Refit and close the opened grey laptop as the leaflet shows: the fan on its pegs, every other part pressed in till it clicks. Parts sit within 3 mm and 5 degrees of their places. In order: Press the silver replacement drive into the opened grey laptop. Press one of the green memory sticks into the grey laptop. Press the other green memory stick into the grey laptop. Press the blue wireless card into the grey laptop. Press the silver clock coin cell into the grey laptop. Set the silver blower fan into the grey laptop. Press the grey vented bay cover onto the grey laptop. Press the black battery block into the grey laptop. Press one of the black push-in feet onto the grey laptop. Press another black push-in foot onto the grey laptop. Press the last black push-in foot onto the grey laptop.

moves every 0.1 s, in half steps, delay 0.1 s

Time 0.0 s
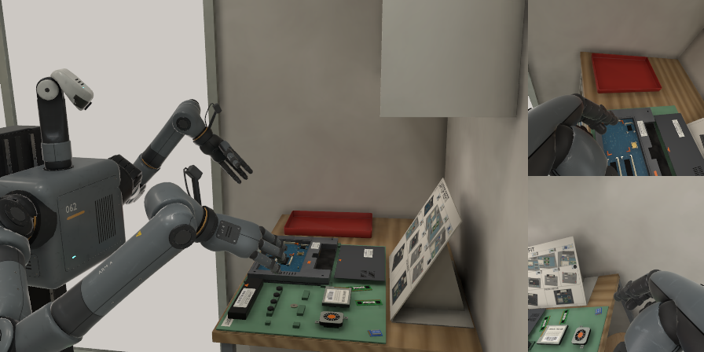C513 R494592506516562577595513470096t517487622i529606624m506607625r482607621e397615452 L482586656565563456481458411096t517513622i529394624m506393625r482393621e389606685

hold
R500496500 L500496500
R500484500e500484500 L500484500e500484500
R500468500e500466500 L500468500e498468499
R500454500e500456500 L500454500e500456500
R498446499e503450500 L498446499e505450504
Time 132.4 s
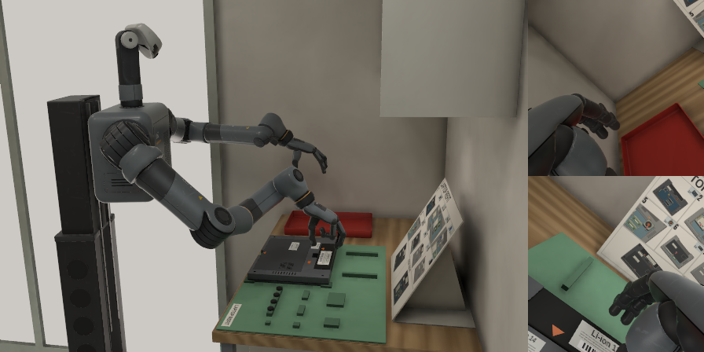C513 R545644650500600502598500479052t517512624i527581625m506581625r487540566e467607581 L539609740519598506402519502085t517504624i528403625m506402625r483403621e420573767

Rt500485500i501516501m500474481
Rt500479499i502520499m500467463
Rt500481498i501516498m500477459
Rm500489472
hold
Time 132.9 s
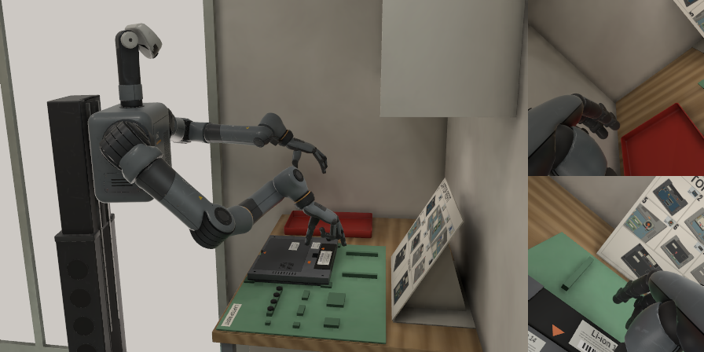C513 R545644650500600502598500479068t517490623i529604624m506545583r487540566e467607581 L539609740519598506402519502085t517504624i528403625m506402625r483403621e420573767

Rm500499495
hold
R498490496t500505501i499491501
R496474492t500510502i498485501
R482466474503502492500t500511501i499486499
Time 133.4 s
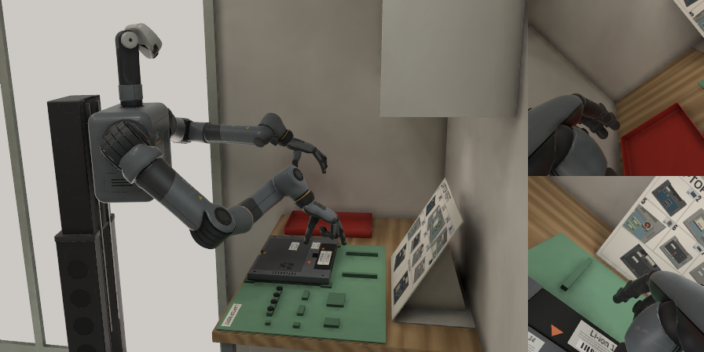C513 R545643650500600502598500479068t517489622i529602625m506544575r487540566e467607581 L539609740519598506402519502085t517504624i528403625m506402625r483403621e420573767

R462470450507504483500t500511499i499489492
R445482427511508476500t500511493i499488485
R436492415513508472500t500512487i499489486e421530399
R433500413509508477500t500512486i499490492e417518401
R434504414504508485500t500511490i499490498e420508413
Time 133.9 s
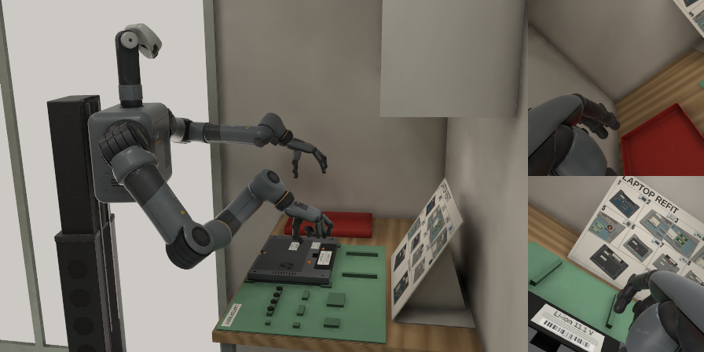C513 R533637633519598510595484474033t517510615i527577610m506544575r487540566e455612563 L539609740519598506402519502085t517504624i528403625m506402625r483403621e420574767

R437510416498508499500t500511496i499495500e430500430
R441516419493508512500t500510499i499495500e443492443
R442524420491508523500t501504500i500497500e453488453
R445532420490508530500i500497500e459486457 L500500500
R451540429491506528500t500500499
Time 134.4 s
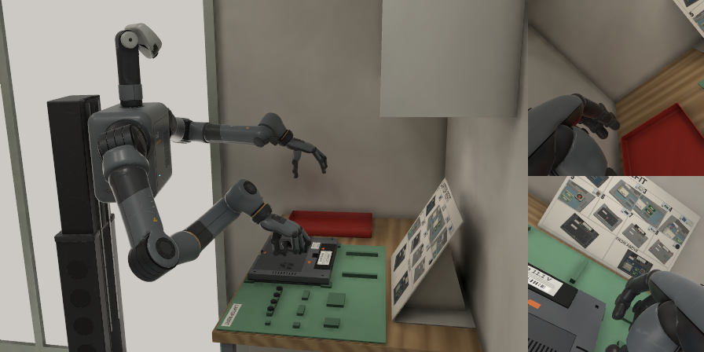C513 R517641611513599505594489467016t517524608i526568609m506544575r487540566e437612545 L539609740519598506402519502085t517504624i528403625m506402625r483403621e420573767

R463546445496504519500t500502500
R475546464497504510500t500501499i500497499
R484540481t500506498i499493497m500500498r500500498
R493530492498500503500t500501499i500499499m500500501r500500501
R498514499499500502500t499500501i500503501m500500501r500500501
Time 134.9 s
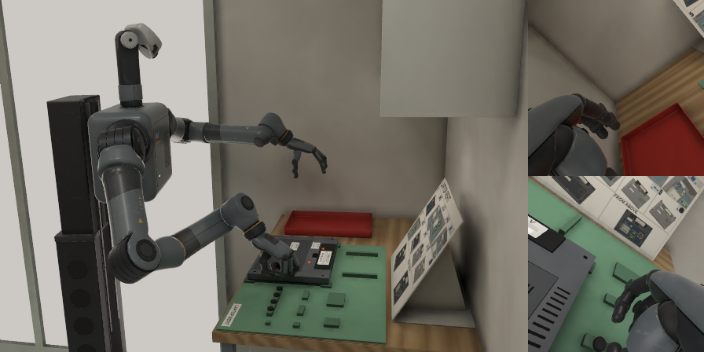C513 R508652600501600501593500464010t518527607i525562607m506544574r487540566e428610538 L539608740519598506402519502085t517504624i528403625m506402625r483403621e420573767

Rt500499501m500500501r500500501
R500500500
hold
R501506498
R501518498
R498524499
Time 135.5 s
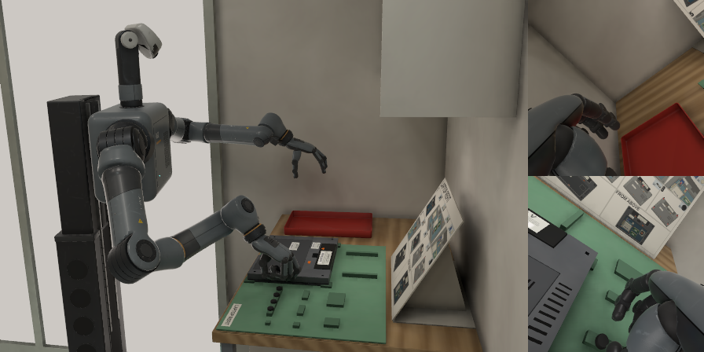C513 R509653600500600501593500464012t517527607i526567609m506544575r487540567e427610538 L539608740519598506402519502085t517504624i528403625m506402625r483403621e420573767

R498520499
R500516500
R500514500
R499512502
hold
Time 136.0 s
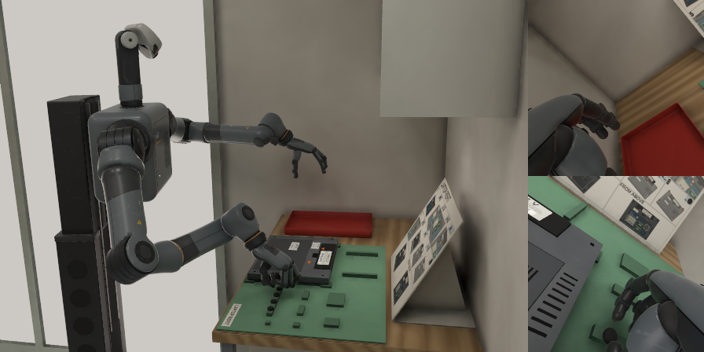C513 R509658600500600501593500464012t517527607i526567609m506544575r487540567e426611539 L539608740519598506402519502085t517504624i528403625m506402625r483403621e420573767

hold
hold
Rt500505500i500495500
hold
Ri500495500
Ri500495500
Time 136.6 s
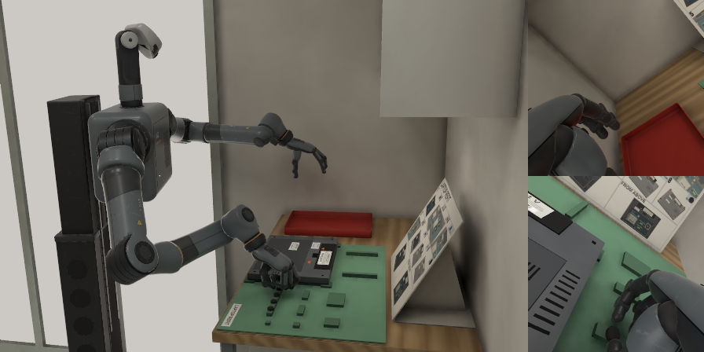C513 R508659600500600501593500464007t518530607i525563609m506544575r487540567e426611539 L539609740519598506402519502085t517504624i528403625m506402625r483403621e420573767

Ri500495500
Rt500501500i500495500
Rt500498500i500499499
Rt500501499i500498498m500500499r500500499
Rt501502498i500498498m500500497r500500497
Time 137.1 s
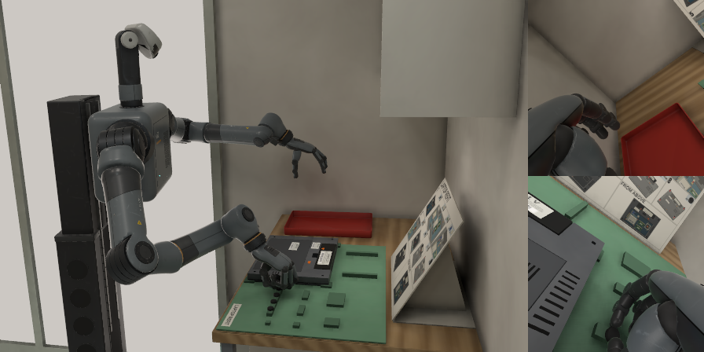C513 R508659600500600501593500464004t517531608i525558609m506544575r487540567e426611539 L539609740519598506402519502085t517504624i528403625m506402625r483403621e420573767

Rt500504499i499496499
Ri499495498m500500497r500500497
Rt500505499m500500497r500500497
Rt501506498i500493497m500500497r500500497
Rt501507498m500500497r500500497
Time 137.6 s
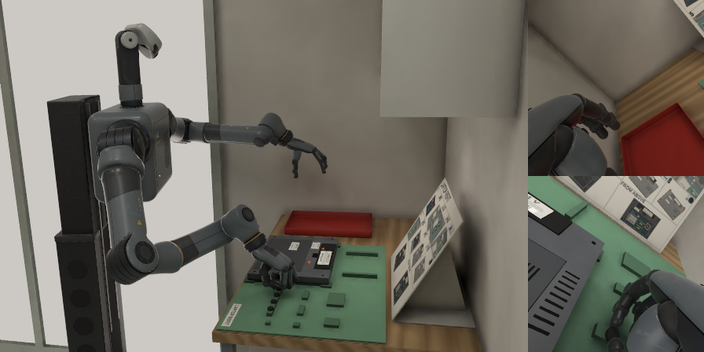C513 R509659600500600501593500464004t517531608i525558609m506544571r487540563e426611539 L539609740519598506402519502085t517504624i528403625m506402625r483403621e420573767

Rm500500497r500500497
R500496500
R500490500m500500497r500501498
R500480500e508492493
R496472502
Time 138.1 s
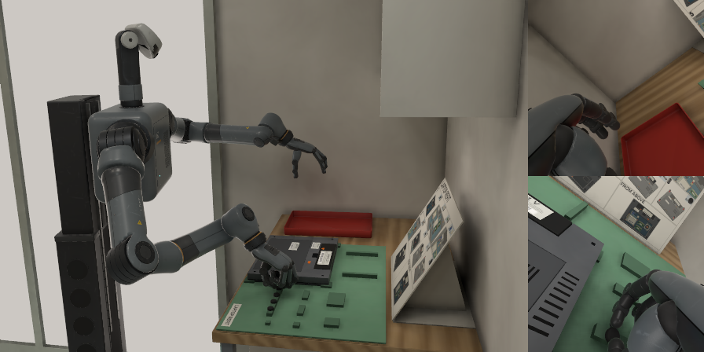C513 R509658600500600501593500464003t516531608i525557609m506544567r487541559e426611539 L539609740519598506402519502085t517504624i528403625m506402625r483403621e420573767

R486466515500498500500t502507497m500501498r500501499
R473464533500496500500
R461470553500494500500
R446478570500494500500
R445488571500494500500
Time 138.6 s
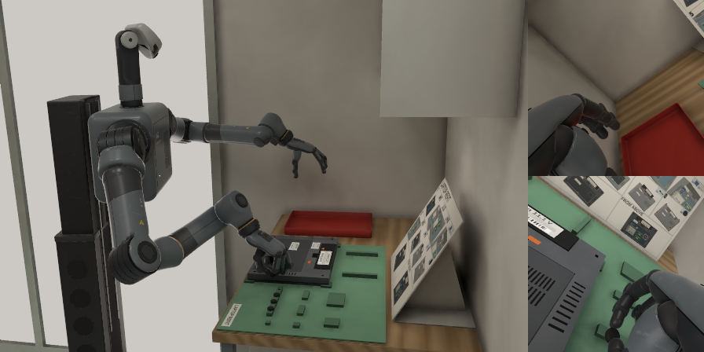C513 R503650607500600501594500467004t516531608i525557609m506545564r487542557e427612540 L539609740519598506402519502085t517504624i528403625m506402625r483403621e420573767

R453500560499494502500e507520530
R465508544e506514522
R477514528500498500500e501510516
R487512518
hold
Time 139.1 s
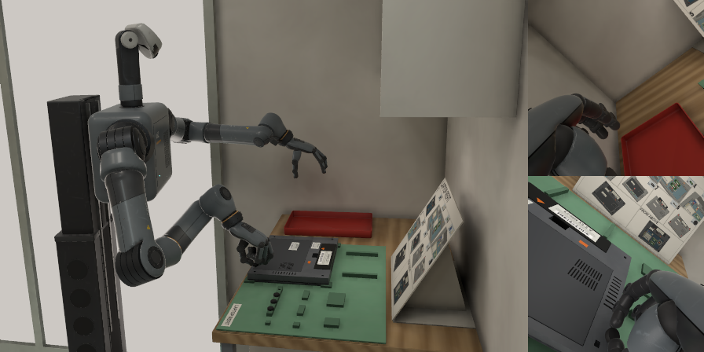C513 R492650621500600501596500471004t516531608i525557609m506545564r487542557e428617548 L539609740519598506402519502085t517504624i528403625m506402625r483403621e420573767

hold
hold
R500506500502500501500
R501512498
R501512498
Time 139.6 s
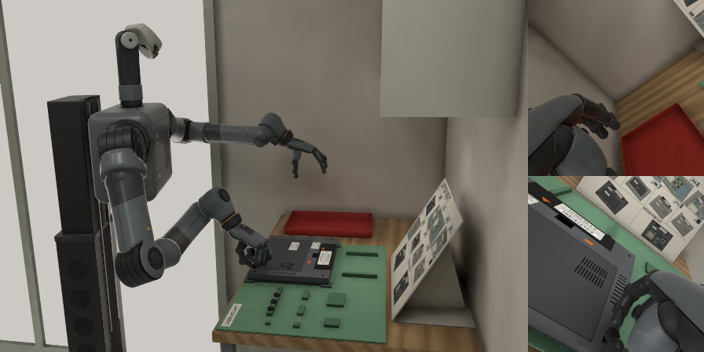C513 R491652622500600502596500471004t516531608i525557609m506545564r487542557e428617548 L539609740519598506402519502085t517504624i528403625m506402625r483403621e420573767

R500510500
R499508502
R500508500
R500508500
R500506500
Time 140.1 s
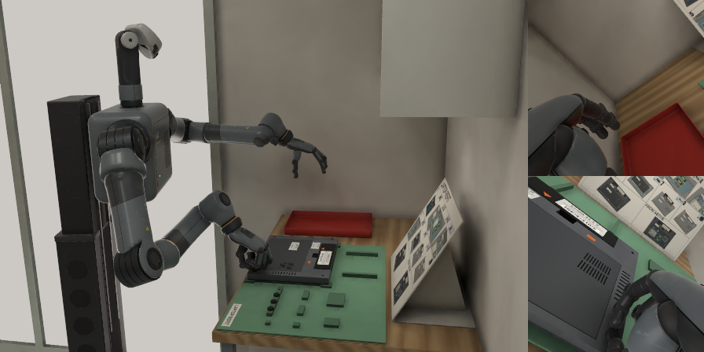C513 R492654622500600502596501471004t516531608i525557609m506545564r487542557e427618548 L539609740519598506402519502085t517504624i528403625m506402625r483403621e420573767

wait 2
R500506500t504512494i499488493m500500501
R500510500t505519490i499483488
R500514500t505522488i498480486
R498518499
R498522499m500500499
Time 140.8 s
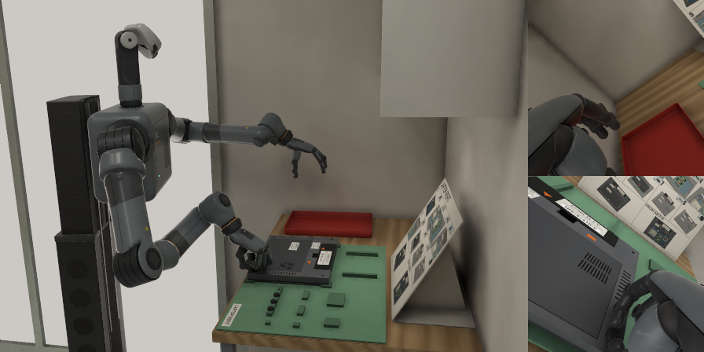C513 R492655622500600502596500471004t516531608i525557609m506545564r487542557e427618548 L539608740519598506402519502085t517504624i528403625m506402625r483403621e420573767

R501522498r500501499
hold
hold
R498516499
R498508499
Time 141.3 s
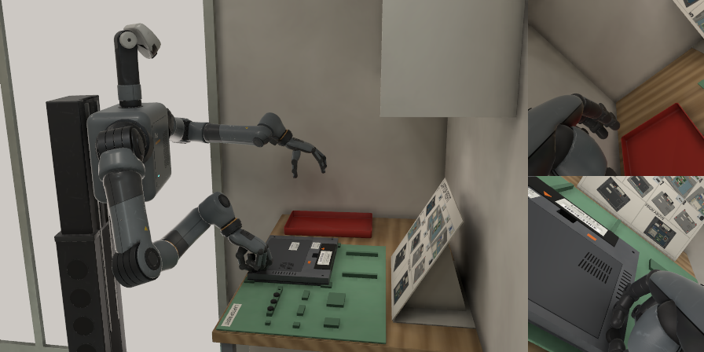C513 R492655622501600502596500471004t515530607i525557609m506545564r486543556e427618548 L539608740520598506402520502085t517504624i528403625m506402625r483403621e420574767

R498502499
R500498497
R498498499
hold
R501498498t505521488
Rt504520489i498482487
Rt503515493i499486491
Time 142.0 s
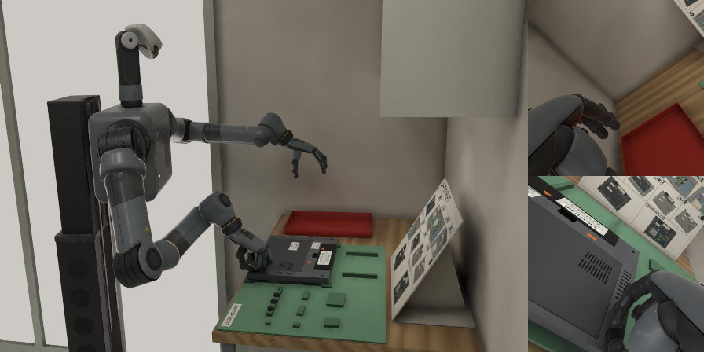C513 R492655622500600502596501471003t516531608i525557610m506545564r486543556e427618548 L539608740519598506402519502085t517504624i528403625m506402625r483403621e420573767

R500500497t501505498i500495497
R500502497t500499500i500501500
Ri500502500
Rt500498500i500503500
R500498500t500497500i500503500
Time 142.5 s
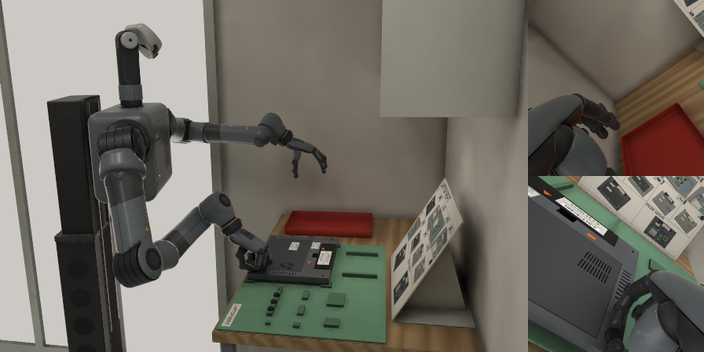C513 R492655622500600501596500471004t516530608i525557610m506545564r486543556e427618548 L539608740519598506402519502085t517504624i528403625m506402625r483403621e420573767

R499494502t501494500i501507500m500500502r500499502
R500486503t501496500i501507500m500499505r500499505
R501478498t501500500i500503500m500498507r500499505e508494496
R506472485t500500499i500503499m500499507r500499505e508490486
R515470469501502498500t500500499m500500506r500499505e502486477 L500500500
